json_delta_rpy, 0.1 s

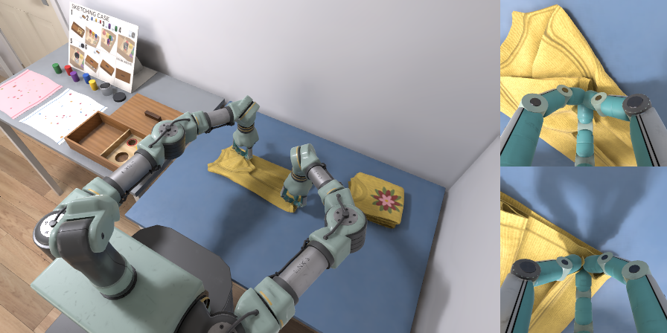R 589 -147 20, -2 -1 -100, -100 0 2, 3, tips 0 -11 143, 7 4 142, -7 4 142. L 668 103 41, 1 0 -100, 99 -16 1, 0, tips 0 6 142, 7 -1 143, -7 -2 143. Base. Camera -24 -304 1016, 53 30 -79, 50 -86 1

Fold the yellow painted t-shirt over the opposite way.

{"right": {"grip": 0.07}, "left": {"position": {"x": -0.1, "y": 0.2, "z": 0.4}, "rotation": {"roll": 0.0, "pitch": 0.0, "yaw": -2.8}, "thumb": {"thumb_x": 0.0, "thumb_y": 8.6, "thumb_z": 4.6}, "index": {"index_x": 10.1, "index_y": -5.5, "index_z": 7.6}, "middle": {"middle_x": -10.0, "middle_y": -5.5, "middle_z": 7.6}}}
